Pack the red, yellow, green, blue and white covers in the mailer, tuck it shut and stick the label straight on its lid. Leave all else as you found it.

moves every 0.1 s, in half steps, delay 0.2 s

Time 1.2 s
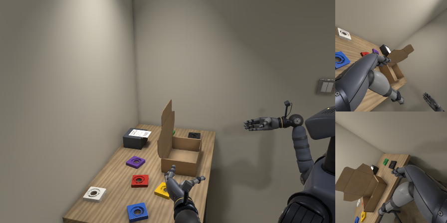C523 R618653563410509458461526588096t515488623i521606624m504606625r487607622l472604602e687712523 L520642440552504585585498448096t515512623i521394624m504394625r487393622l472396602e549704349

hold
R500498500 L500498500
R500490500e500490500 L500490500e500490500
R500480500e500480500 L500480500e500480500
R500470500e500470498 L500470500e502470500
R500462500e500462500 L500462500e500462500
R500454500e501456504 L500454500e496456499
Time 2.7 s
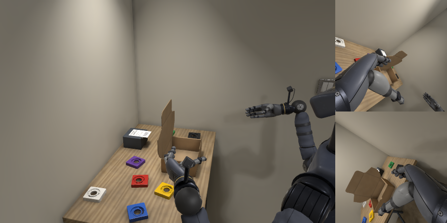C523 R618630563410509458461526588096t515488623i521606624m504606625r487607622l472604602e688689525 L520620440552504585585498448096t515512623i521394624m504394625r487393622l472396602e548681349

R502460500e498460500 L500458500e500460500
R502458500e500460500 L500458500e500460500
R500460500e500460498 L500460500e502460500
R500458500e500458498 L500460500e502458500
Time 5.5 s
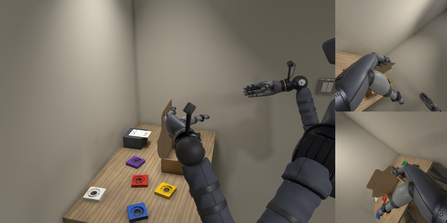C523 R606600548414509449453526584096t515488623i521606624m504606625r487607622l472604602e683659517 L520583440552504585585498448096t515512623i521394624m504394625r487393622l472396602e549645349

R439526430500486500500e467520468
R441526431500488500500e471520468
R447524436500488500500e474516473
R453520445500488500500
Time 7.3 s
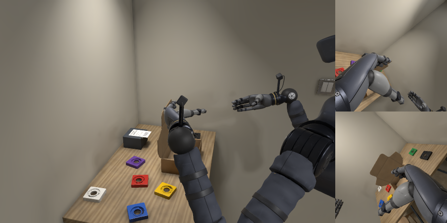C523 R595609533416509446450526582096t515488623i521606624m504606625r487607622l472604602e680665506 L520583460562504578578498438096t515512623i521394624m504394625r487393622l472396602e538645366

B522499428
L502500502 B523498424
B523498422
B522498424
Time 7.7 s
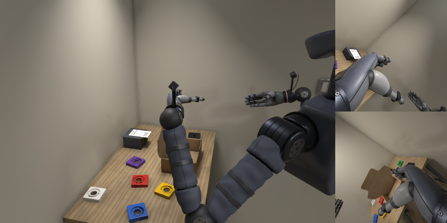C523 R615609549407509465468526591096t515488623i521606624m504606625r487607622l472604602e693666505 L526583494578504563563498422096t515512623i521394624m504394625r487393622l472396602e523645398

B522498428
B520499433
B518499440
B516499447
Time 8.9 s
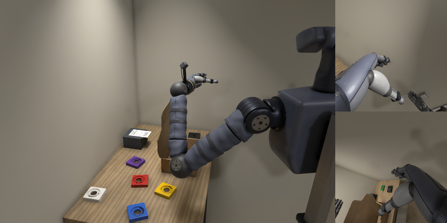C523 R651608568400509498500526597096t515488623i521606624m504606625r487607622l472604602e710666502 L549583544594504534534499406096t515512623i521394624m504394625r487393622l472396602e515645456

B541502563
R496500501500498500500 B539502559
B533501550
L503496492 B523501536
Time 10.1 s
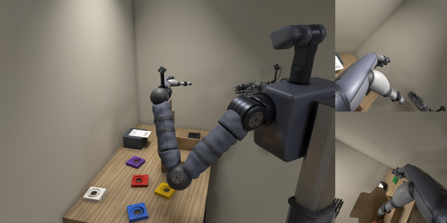C523 R600609589408509462465526590096t515488623i521606624m504606625r487607622l472604602e680665546 L513583531576504565565498424096t515512623i521394624m504394625r487393622l472396602e514645435

B498500572
B498500575
B498500577
L500500500 B498500576
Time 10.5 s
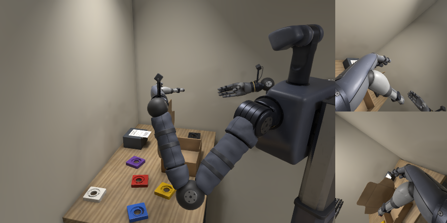C523 R576609579418509443447526581096t515488623i521606624m504606625r487607622l472604602e662665555 L503583503560504580580498440096t515512623i521394624m504394625r487393622l472396602e524645410

B498500572
B499500566
B499500559
B499500549
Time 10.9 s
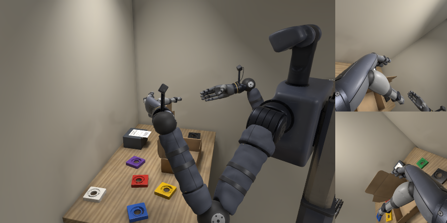C523 R554609564433509427430526567096t515488623i521606624m504606625r487607622l472604602e643665559 L499583474542504591591498458096t515512623i521394624m504394625r487393622l472396602e540645388

B499500538
L502498502 B499500527
R502500502 L501498504 B499500515
R504500503
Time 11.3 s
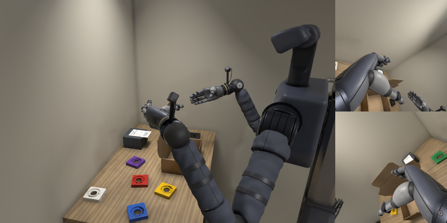C523 R543609553442509419423526558096t515488623i521606624m504606625r487607622l472604602e632665560 L500583458530504595595498470096t515512623i521394624m504394625r487393622l472396602e551645377

L499500504
hold
L500500500
hold
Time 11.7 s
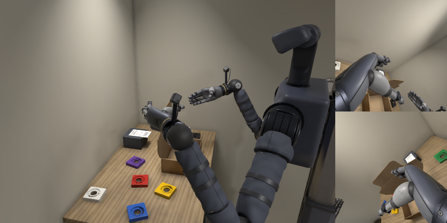C523 R543609553443509418422526557096t515488623i521606624m504606625r487607622l472604602e632665560 L500583457529504595596498471096t515512623i521394624m504394625r487393622l472396602e551645377

hold
hold
R500500502
hold
hold
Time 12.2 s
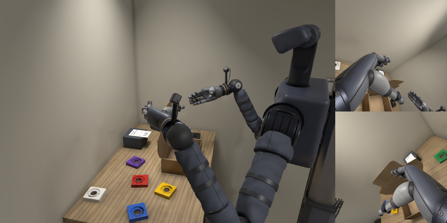C523 R543609553443509419422526557096t515488623i521606624m504606625r487607622l472604602e632665560 L500583457529504595596498471096t515512623i521394624m504394625r487393622l472396602e551645377

Lm500501500
Li498500500m500515500r500508501l500501501
Li496500500m500547485r500538496l502520507
Li495500500m501554465r502562471l505552498
Lm502539454r503552451l507561471
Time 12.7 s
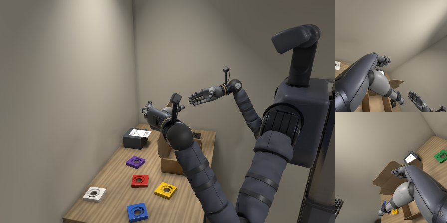C523 R543609553443509419422526557096t515488623i521606624m504606625r487607622l472604602e632665560 L500583457529504595596498471096t515512623i520394624m504405625r487400622l472397603e551645377

Li498500500m502516466r503524452l505539452
Lr501504474l502512465
Ll500499484
Ll500499496
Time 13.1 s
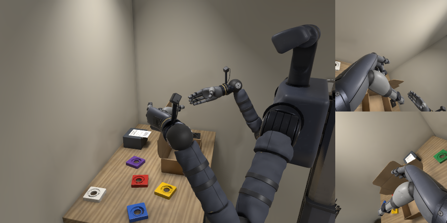C523 R543609553443509419422526557096t515488623i521606624m504606625r487607622l472604602e632665560 L500583457529504595596498471072t515512623i516395624m506456577r490460571l479462569e551645377

Rm500499500 Lm500500499r500500499l500499497
Ri498500500m500485500r500492501l500499501
Ri496500500m500453485r500462496l502480507
Ri495500500m501446465r502438471l505448498
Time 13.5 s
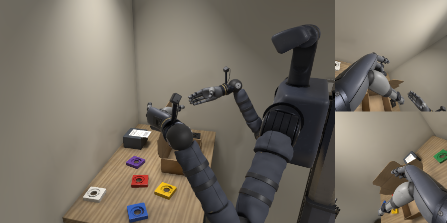C523 R543609553443509419422526557096t515488623i521606624m504605625r487606622l472604602e632665560 L500583457529504595596498471072t515512623i515394624m506456574r490460566l478461560e551645377

Rm502461454r502449450l507439471
Ri498500500m502484466r503476452l505461452
Rm501495484l502488465
Rl500501484
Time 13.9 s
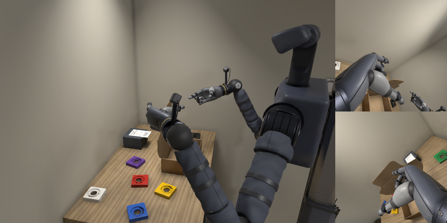C523 R543609553443509419422526557072t515488623i516604624m505546584r490541582l478542587e632665560 L500583457529504595596498471072t515512623i515394624m506456574r490460566l478461560e551645377

Rr500500498l500501496
R497504506502500498500t500505501i500496501m500500499l500501497 L500504500500502502500t500495501i500504501
R493510515507498497500 L502510500499504508500
R486522530515496497500t500506501i500495501 L504518501498506514500t500494501i500505501
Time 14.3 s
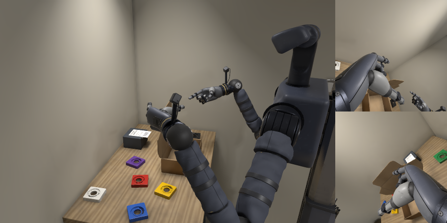C523 R542609553443509419422526557071t515488623i515605624m506543575r490540566l478539561e632665560 L500583457530504595596498470071t515512623i515395624m506456574r490460566l478461560e551645377

R477534547521494494500t500506501i500493501r500500499 L504530501496508522500t500494501i500507501
R469544559528492491500t500502500i500498500r500501500 L506538501495512530500t500498500i500502500
R466550567531492487500 L506544501494514531500
R463556571533492488500 L506546501494514533500
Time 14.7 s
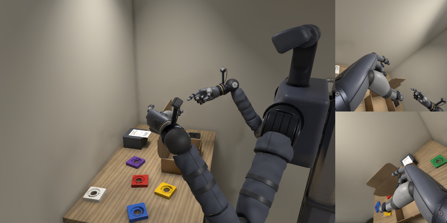C523 R539615561446521418421522558059t515496625i515597626m506543574r490540566l478539560e632661567 L501589457534510594593510465059t515504625i515403626m506456574r490460566l478461560e553650380

R461558570535490488500 L508546499494514533500
R459560568535490488500 L508548499494514533500
R459560568532492490500 L508548501494514535500
R460562566532492490500 L508550503494514535500
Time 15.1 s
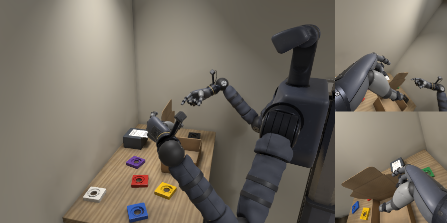C523 R531628576456546423418515556061t515495624i515598625m506543574r490541566l478539560e629654577 L503599457539523589584530455061t515505624i515401625m506456574r490460566l478461560e556655386

R458562562535492488500 L508550503494514533500
R457560559535492488500 L508550503494514533500
R458558555535490488500 L508550503494514535500
R460558552532490490500 L508552503494514535500
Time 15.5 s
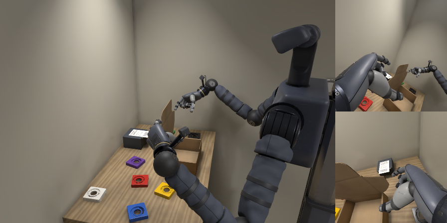C523 R522643590465567434415508553061t515495624i515598625m506543574r490541566l478539560e623647582 L505610457540537583569548445061t515505624i515401625m506456574r490460566l478461560e558659390

R461558550532490490500 L507552505494514533500
R461556546535490488500 L507550507494514533500
R460554542535488488500 L507550507492512535500
R460556540532488490500 L507550507492512535500
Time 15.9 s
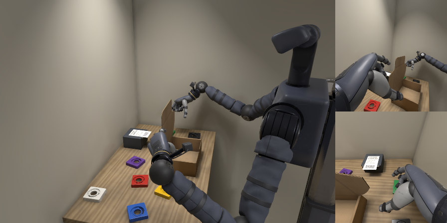C523 R514656603477583450412504547061t515495624i515598625m506543574r490541566l478539560e614641584 L506622458537551578548561437061t515505624i515401625m506456574r490460566l478461560e560661393

R463558538532488490500 L506550509492512535500
R466560532532488490500 L506548509492510535500
R471564527530490491500 L506546511490510535500
R477558516524492492500 L506546511488510532500
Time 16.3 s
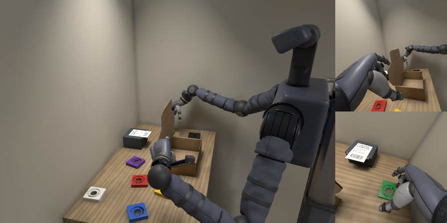C523 R506669612489595470408501539061t515495624i515598625m506543574r490541566l478539560e603635583 L507634460529564571525566430061t515505624i515401625m506456574r490460566l478461560e561662395

R485546505515496495500 L506544511488510532500
R493528503508498499500 L506544513488508534500
L506542513488508534500
R500502500 L506542513488508534500
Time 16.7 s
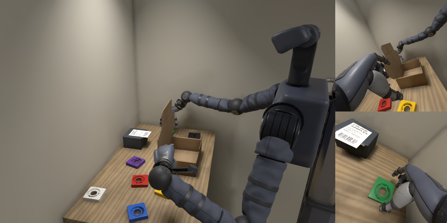C523 R502681616495599484406501534061t515495624i515599625m506543574r490541566l478539560e598633581 L508644462516576563503564423061t515505624i515401625m506456574r490460566l478461560e563663395

L506540513486508534500
R500500498 L503540515484506534500
L503540515484506534500
L503540515484508532500
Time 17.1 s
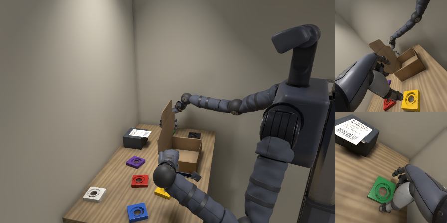C523 R502682616494599485406500534061t515495624i515598625m506543574r490541566l478539560e598634580 L508654465499584555483554417061t515505624i515401625m506456574r490460566l478461560e565664395

L503540515484508532500
L501540516482506531500
L501542516482506531500e516506503
L501544516482506531500
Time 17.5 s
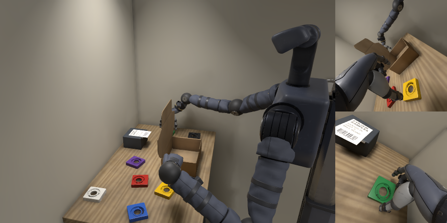C523 R502682616494599485406500534061t515495624i515598625m506543574r490541566l478539560e598634580 L508663468480587544467537413061t515505624i515401625m506456574r490460566l478461560e568664394

L501546518482506531500
L497548518480506531500
L493554517481506527500
L491550515486506522500
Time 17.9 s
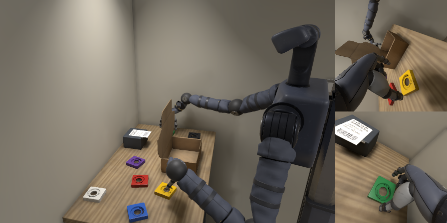C523 R502682616494599485406500534061t515495624i515599625m506543574r490541566l478539560e598634580 L507673471462586534457516411061t515505624i515401625m506456574r490460566l478461560e571665394

L492542511491504515500
L493528505497502508500e509506508
hold
L500502500500500500500
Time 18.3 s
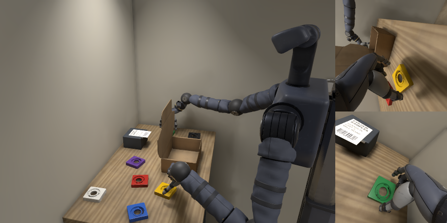C523 R502682616494599485406500534061t515495624i515599625m506543574r490541566l478539560e598634580 L505683474451583527453500412061t515505624i515401625m506456574r490460566l478461560e572666395

hold
hold
L496504501
L489512504
L484520507
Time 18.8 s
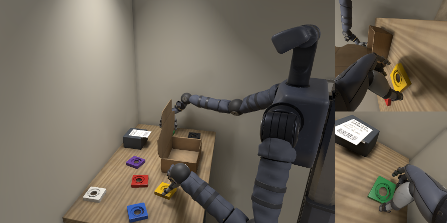C523 R502682616494599485406500534061t515495624i515599625m506543574r490541566l478539560e598634580 L504683474450582527452500412061t515505624i515401625m506456574r490460566l478461560e572666396

L484526507
L487524506
L491518504
L495508503
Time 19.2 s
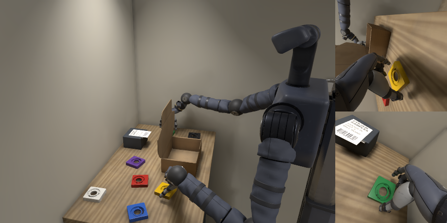C523 R502682616494599485406500534061t515495624i515598625m506543574r490541566l478539560e598634580 L501688475450583527452500412061t515505624i515401625m506456574r490460566l478461560e571666397

L498502502
hold
Lt500491500i500510500
Lt500487500i500514500
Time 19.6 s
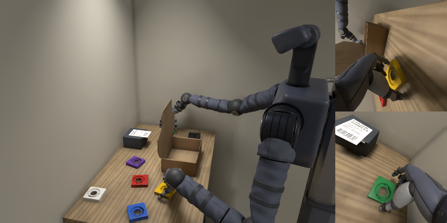C523 R502682616494599485406500534061t515495624i515599625m506543574r490541566l478539560e598634580 L500690476450583527452500412061t515505624i515401625m506456574r490460566l478461560e571667398

Lt500488500i500512500
Lt500497500i500503500
Lt500490501i500510501m500500498r500499498l501500498
Lt500482500i501518500m500500497r500500497
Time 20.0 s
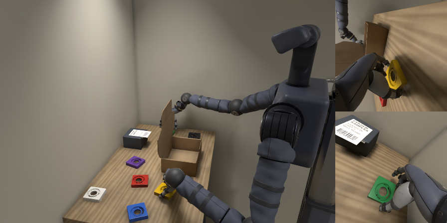C523 R502682616494599485406500534061t515495624i515599625m506543574r490541566l478539560e598634580 L500690476450582527452500412047t515496625i515411625m506456573r490460565l479461559e571667398

Lt500479499i501521499m500500497r500500497l501500497
Lt501478499i502522499m500500497r500500497
Lm500500497r500500497l501500498
Lm500500497r500500497l500500498
Lm500500497r500500497l500500498
L500490500
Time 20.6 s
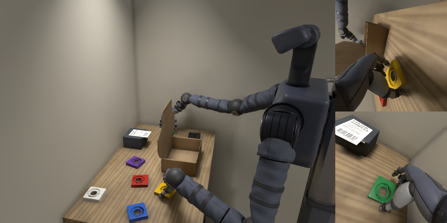C523 R502682616494599485406500534061t515495624i515599625m506543574r490541566l478539560e598634580 L500690476450582527452500412046t515495625i516412626m506456569r490460561l479461556e571667398

L502476502m500500497r500499497l500499498
L504454513500498502500
L510434532502494502500m500500497l500499498e485504526
L519424552504490501500e484510544
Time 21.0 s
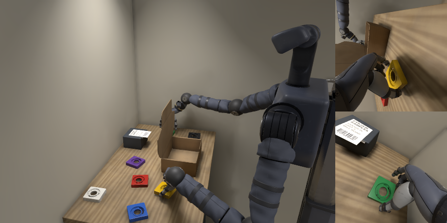C523 R502682616494599485406500534061t515495624i515598625m506543574r490541566l478539560e598634580 L500686476450582527453500412046t515495625i516412626m506456565r491460558l479460553e569666398

L526426572504488501500m500499498r499499499l500499499e479512559
L528436584504488501500e479512571
L530446593504490501500e481510584
L531456599502490500500t502478499i500521499r500498499e481504586
